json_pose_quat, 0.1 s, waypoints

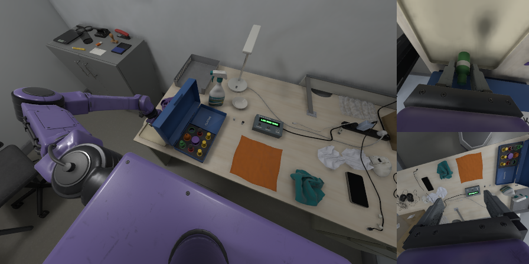R 428 -264 628, 0 0 -100, 0 100 0, 94. L 382 371 47, -2 -45 -89, 100 -4 0, 39. Base. Head 25 62. Camera 109 27 747, 43 20 -88, 42 -91 0
{"right": {"position": [0.428, -0.264, 0.628], "rotation": [0.000, 0.000, 1.000, 0.001], "gripper": 0.094}, "left": {"position": [0.382, 0.371, 0.047], "rotation": [0.162, 0.703, 0.672, -0.168], "gripper": 0.039}, "base": [0.000, 0.000, 0.000], "head": [0.435, 1.082]}

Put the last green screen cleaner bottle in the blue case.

{"left": {"rotation": [0.162, 0.704, 0.671, -0.168], "gripper": 0.033}, "head": [0.430, 1.081]}
